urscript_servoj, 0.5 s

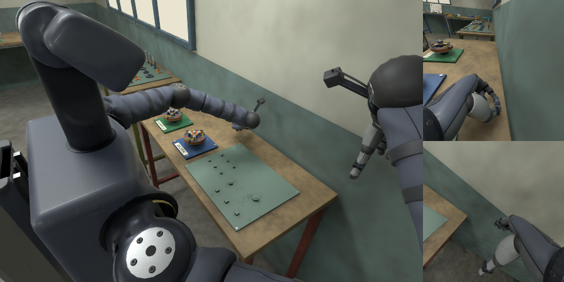R joints 100 60 -63 111 -101 98 -133, 506 -275 356, 0 0 -100, 100 0 0, 96, tips 15 -12 123, 21 106 124, 4 106 125, -13 107 122, -28 104 102. L joints 82 24 -108 58 43 -82 167, 732 328 37, 63 16 -76, 24 -97 0, 10, tips 15 -29 124, 15 -64 125, 6 -44 66, -10 -41 58, -21 -40 53. Torso joints 702. Base. Camera 40 -389 672, 45 67 -60, 83 -56 0
servoj([1.7463, 1.0462, -1.0935, 1.9357, -1.7607, 1.7112, -2.3238]) # right
rq_move(0) # right
set_thumb([0.015, -0.012, 0.123]) # right
set_index([0.021, 0.106, 0.124]) # right
set_middle([0.004, 0.106, 0.125]) # right
set_ring([-0.013, 0.107, 0.122]) # right
set_little([-0.028, 0.104, 0.102]) # right
servoj([1.4239, 0.4104, -1.8901, 1.0050, 0.7468, -1.4374, 2.9135]) # left
rq_move(229) # left
set_thumb([0.015, -0.029, 0.124]) # left
set_index([0.015, -0.064, 0.125]) # left
set_middle([0.006, -0.044, 0.066]) # left
set_ring([-0.010, -0.041, 0.058]) # left
set_little([-0.021, -0.040, 0.053]) # left
set_torso([0.702])
set_base([0.000, 0.000, 0.0000])

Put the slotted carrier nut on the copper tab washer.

servoj([1.7454, 1.0469, -1.0939, 1.9369, -1.7615, 1.7104, -2.3233]) # right
servoj([1.4437, 0.4220, -1.9156, 1.0429, 0.7653, -1.4485, 2.9334]) # left
rq_move(255) # left
set_thumb([0.017, -0.046, 0.119]) # left
set_index([0.018, -0.047, 0.120]) # left
set_middle([0.006, -0.044, 0.063]) # left
set_ring([-0.011, -0.042, 0.056]) # left
set_little([-0.021, -0.041, 0.052]) # left
set_base([0.000, 0.000, 0.0001])
